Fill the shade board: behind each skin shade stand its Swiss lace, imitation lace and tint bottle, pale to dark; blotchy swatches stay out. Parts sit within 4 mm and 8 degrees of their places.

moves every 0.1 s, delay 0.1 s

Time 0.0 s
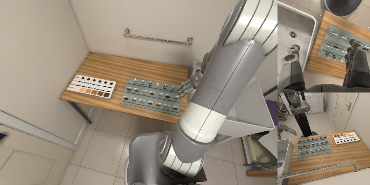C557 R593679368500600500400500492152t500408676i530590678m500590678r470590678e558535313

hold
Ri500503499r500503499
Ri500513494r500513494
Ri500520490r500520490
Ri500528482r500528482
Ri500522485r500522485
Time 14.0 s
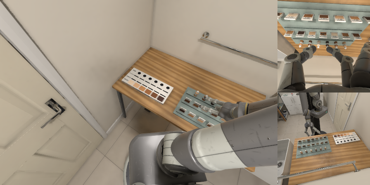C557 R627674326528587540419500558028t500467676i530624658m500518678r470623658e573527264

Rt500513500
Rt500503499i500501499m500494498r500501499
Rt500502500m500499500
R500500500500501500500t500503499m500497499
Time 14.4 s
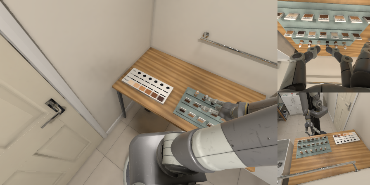C557 R627674326528587540419500558013t500478676i530623658m500514677r470623658e573527264

R502500503500503501500t500509497i500499501m500491496r500499501
R504499508501507502500t500504500i500502498m500502501r500502498
R507500511502512502500t500503499i500501499m500497499r500501499
R508500514502515503500t500499501i500502498m500507502r500502498
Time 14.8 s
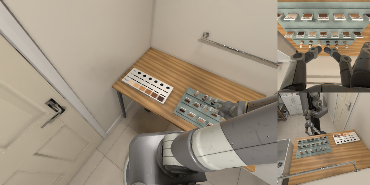C557 R629674328529588538424497565005t500483675i530622659m500511676r470622659e572527270

R507499516502517504500t500499501i500503497m500504501r500503497
R505499515501517505500
R503499514501517505500
R502499513501517504500r500504496
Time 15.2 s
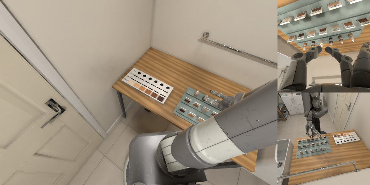C557 R632674335532589533443491582010t500482676i530622659m500515678r470622659e570528280

R496500510501518505500i500504496
R489500506501519506500
R486500502501520506500
R487504505501523508500
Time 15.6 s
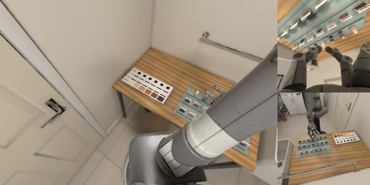C557 R629674338533591525469485594011t500481676i530622659m500516678r470622659e564527289

R489510510501528512500
R494515515501531514500e509511524
R497519517500531514500e517515524
R498521517501528514500e523517522
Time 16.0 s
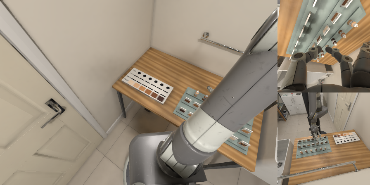C557 R625679343525596514515482597011t500481676i530622659m500516678r470622659e566532300

R498523516502525514500e525519519
R500524512501520512500
R500524508501514509500
R499521505502508505500
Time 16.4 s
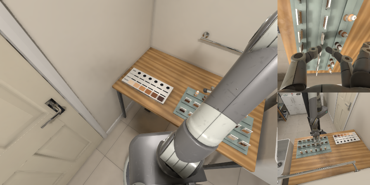C557 R624690349509599508551488585011t500481676i530622659m500516678r470622659e576540308

R500518502501504502500
R500513501
R500509500
R500505499
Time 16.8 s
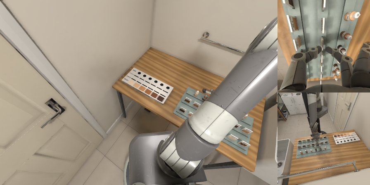C557 R624697350507599509557489582011t500481676i530622659m500516678r470622659e580544310

hold
hold
R499506500
R499512500
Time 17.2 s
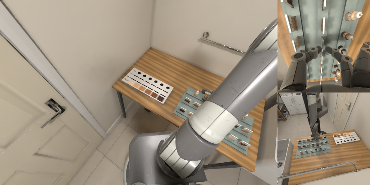C557 R624698350507599509556489582011t500481676i530622659m500516678r470622659e581545311

R500514500
R500512500
R500507499501500501500
hold
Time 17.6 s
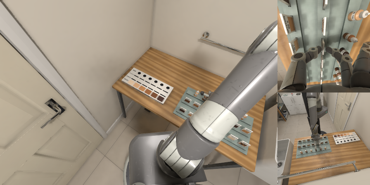C557 R623704350507599509556489582011t500481676i530622659m500516678r470622659e585548312

R500500500
hold
Rt500504500i500503498m500497500r500503497
Rt500505500m500496500
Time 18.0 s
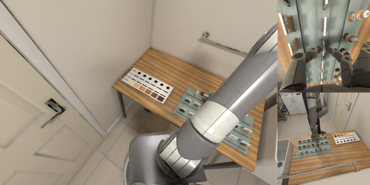C557 R624704350506599510556489582011t500481676i530622659m500516678r470622659e585548312

Rt500505500m500496500
Rt500505500m500496500r500503497
Rt500505500m500495500
Rt500502499m500496499
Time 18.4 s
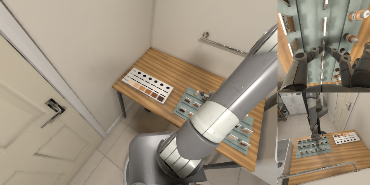C557 R624704350506599510557489582002t500486676i530624657m500512678r470621660e585548312

Rt500507496i500495505m500488494r500501499
Rt500512494i500493506m500480490r500497503
R500499500t500513493i500493506m500479489r500493505
R500491500t500514494i500490508r500492506
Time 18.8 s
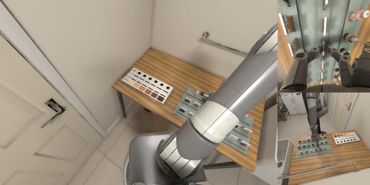C557 R624704350506599510557489582000t500487675i530619662m500510677r470619662e585548312

R500481500i500493505m500480490r500492506
R499466500i500495503r500492505
R495456502i500497502r500493505
R481455510
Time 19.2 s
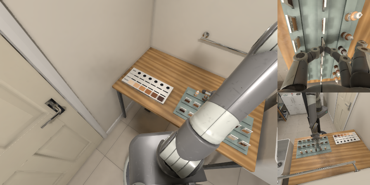C557 R623693350506599510556488582000t500488675i530606671m500510677r470608670e577539306

R466461519499500500500r500496502
R454476526r500501499
R448491529
R445499530r500498501
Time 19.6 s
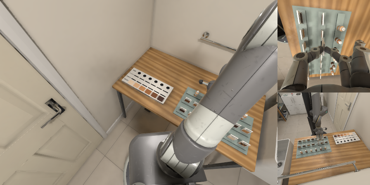C557 R608679359507599510556488582000t500488675i530605672m500510677r470605672e562533306

R445500531
R445500530
R445500530r500497502
R446500530
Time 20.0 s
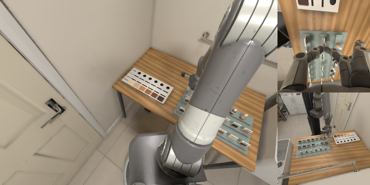C557 R583679372507599509557489582000t500488675i530605672m500510677r470603673e549533312

R446500530
R446500529
R445500530r500501499
R446501530
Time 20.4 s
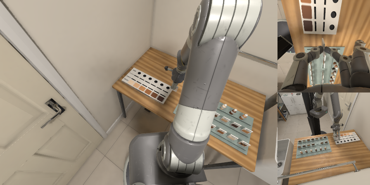C557 R559679385507599509557489582000t500488675i530605672m500510677r470601674e538535318

R445501530
R446502529r500498501
R446503530
R446506530
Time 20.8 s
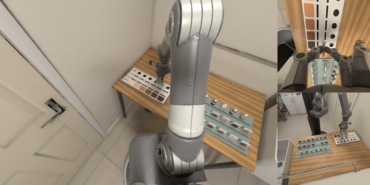C557 R535680399507599509557489582000t500488675i530605672m500510677r470601674e526541325

R446508529
R446509529
R447511529
R449515529
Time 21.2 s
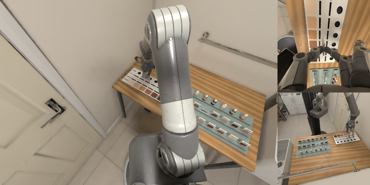C557 R511683412507599509556489582000t500488675i530605672m500510677r470600674e514551333

R451518527
R459521522
R469523517
R483521510
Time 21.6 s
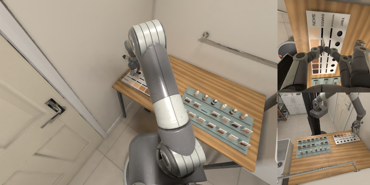C557 R491692423507599508556489582000t500488675i530605672m500510677r470600674e504565341

R494517505
R499509501
hold
hold
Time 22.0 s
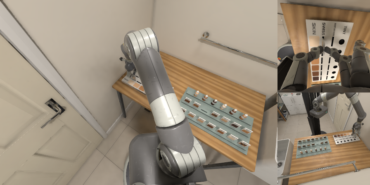C557 R488698425506599509556489582000t500488675i530605672m500510677r470600675e502569343

hold
hold
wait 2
R501499501
hold
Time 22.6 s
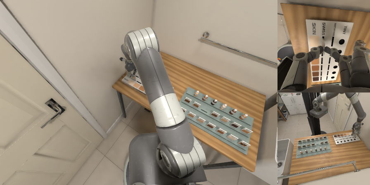C557 R488698425506599509556489582000t500488675i530605672m500510677r470600675e502568343

hold
hold
R499501501
R498503502
R499504502
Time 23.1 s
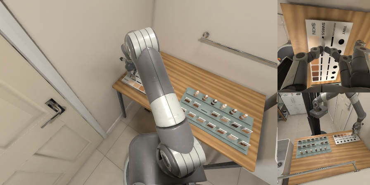C557 R488698425506599509556489582000t500488675i530605672m500510677r470600675e502569343

R500504501
R500505500
R500508500
R500509500
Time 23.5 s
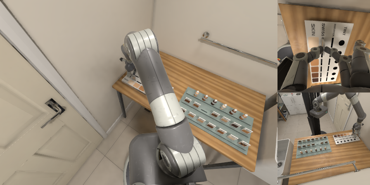C557 R488700426506599509556489582000t500488675i530605672m500510677r470600675e502571344

R500508500
hold
hold
R500500500
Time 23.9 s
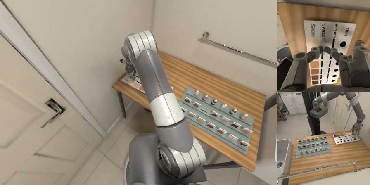C557 R488703426506599509556489582000t500488675i530605672m500510677r470600675e502572345

hold
Rt500510496i500502499m500484493r500499500
Rt500503499i500501500m500495498
Rt500499500m500501500r500501500
Rt500498500m500502500r500501500
Rt500497500m500503500
Rt500497500
hold
Rt500498500i500507495m500501500r500508495
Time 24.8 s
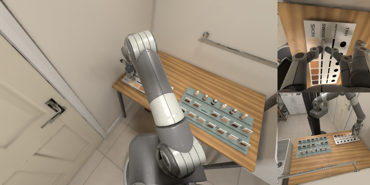C557 R488703426506599509556489582006t500484676i530605672m500514678r470600675e502572345

R501498500t500498500m500501500r500513492
R501489500i500513490m500501500r500514491
R503480497i500511492m500501500r500513491
R519480484m500501500r500510492
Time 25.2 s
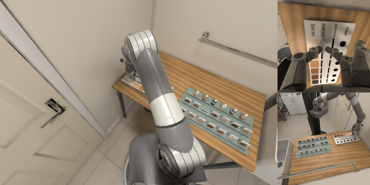C557 R488700425506599509556489582009t500483676i530610669m500515678r470612667e503569343

R538487470i500513489r500509492
R549493463i500509492
R551497460i500505496r500506494
R551499460i500505496
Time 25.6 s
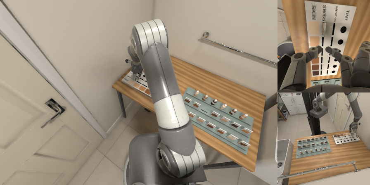C557 R504695412506599510556488582010t500482676i530620661m500516678r470618663e512554336

R551499460
R551500460i500503497
R551500460
R551500460i500503497
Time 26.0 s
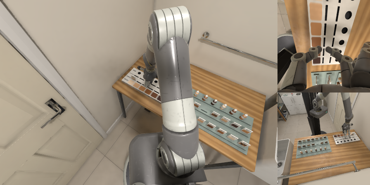C557 R527695394506599510556488582010t500482676i530622659m500516678r470619662e524545329

R551500460
R552500460
R551500460
R551500460
